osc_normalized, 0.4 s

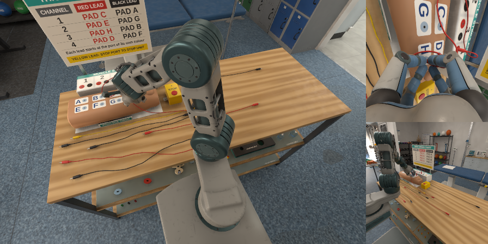R 597 186 946, 59 3 -80, 57 -73 39, 14, tips 0 -14 156, 16 0 157, 0 19 157, -12 0 155. Base. Head -18 56. Camera 7 141 1526, 53 -17 -83, -31 -95 0

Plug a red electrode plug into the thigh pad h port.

[0.000, -0.016, -0.009, 0.000, 0.000, 0.000, 1.00, 0.000, 0.000, 0.000, 0.000, 0.000, 0.000, 0.000, 0.000, 0.000, 0.000, 0.000, 0.000, 0.000, 0.000, 0.000, 0.000, 0.000]
